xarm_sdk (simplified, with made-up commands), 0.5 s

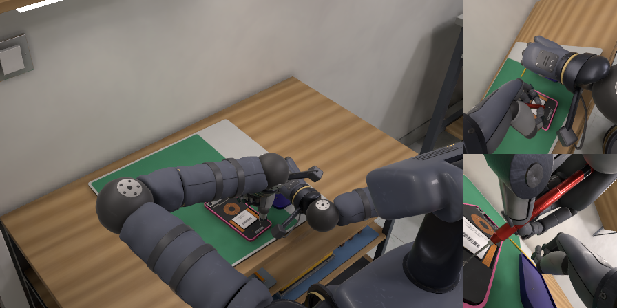R 608 -21 836, 77 -5 -64, 62 31 73, 0, tips 35 65 102, 21 42 64, 5 40 64, -10 38 59, -22 38 55. L 480 55 848, -14 8 -99, -96 22 15, 0, tips 18 -36 106, 19 -57 108, 6 -46 62, -10 -43 56, -22 -42 51. Base. Camera -283 470 1796, 69 -31 -66, -39 -92 2
right.set_servo_cartesian([608.0, -21.3, 835.6, 131.3, 15.3, 99.6])
right.set_gripper_position(0)
right.move_thumb(34.8, 65.2, 101.9)
right.move_index(20.7, 41.7, 63.9)
right.move_middle(5.4, 40.0, 64.2)
right.move_ring(-9.9, 38.0, 59.0)
right.move_little(-22.1, 37.8, 54.9)
left.set_servo_cartesian([480.1, 55.1, 847.9, 171.3, 2.8, -103.2])
left.set_gripper_position(0)
left.move_thumb(17.8, -36.4, 106.4)
left.move_index(19.2, -56.5, 107.5)
left.move_middle(6.0, -45.6, 62.2)
left.move_ring(-9.9, -42.8, 56.4)
left.move_little(-21.6, -41.5, 51.3)
base.move(0.0, 0.0, 0.0)

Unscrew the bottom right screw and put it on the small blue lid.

right.set_servo_cartesian([608.4, -21.2, 835.2, 131.3, 15.3, 99.6])
right.move_thumb(34.3, 65.5, 101.7)
right.move_index(20.6, 41.7, 64.5)
right.move_middle(5.4, 39.7, 64.3)
right.move_ring(-9.9, 38.0, 58.9)
right.move_little(-21.8, 37.4, 55.0)
left.set_servo_cartesian([478.5, 54.9, 845.8, 171.2, 3.2, -85.0])
left.move_thumb(19.1, -43.5, 102.8)
left.move_index(19.6, -51.6, 105.4)
left.move_middle(6.0, -45.5, 62.1)
left.move_ring(-10.0, -42.9, 56.5)
left.move_little(-21.3, -41.6, 51.4)
